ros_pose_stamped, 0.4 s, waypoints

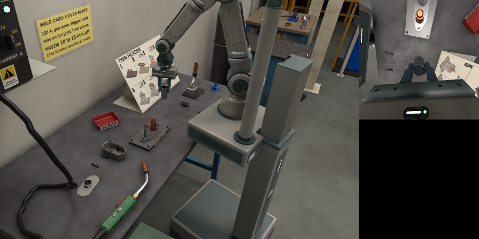R 378 135 168, 0 0 -100, 89 46 0, 31. Base. Camera -457 1079 892, 50 -64 -58, -77 -64 5
pose: {position: {x: 0.3781, y: 0.1350, z: 0.1685}, orientation: {x: -0.521, y: -0.854, z: 0.000, w: 0.000}}
gripper: {position: 0.0311}
base: {forward: 0.0000, left: 0.0000, turn_left: 0.000}

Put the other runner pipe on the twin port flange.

pose: {position: {x: 0.3285, y: 0.2593, z: 0.1543}, orientation: {x: -0.521, y: -0.854, z: -0.001, w: 0.002}}
gripper: {position: 0.0203}
